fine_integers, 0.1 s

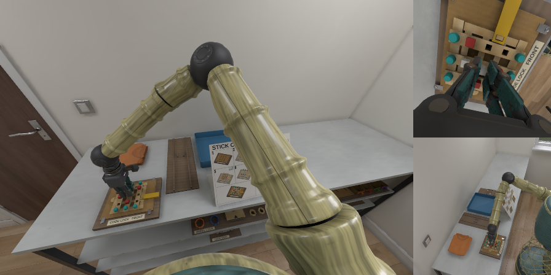R 587 238 915, -1 1 -100, -100 8 1, 14. Base. Camera 135 -23 1501, 77 -21 -60, -27 -96 0
58702,23841,91452,21298,-23016,-196,1431,0,0,0

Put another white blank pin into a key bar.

58723,23839,91159,21313,-23016,-191,39,0,3,0
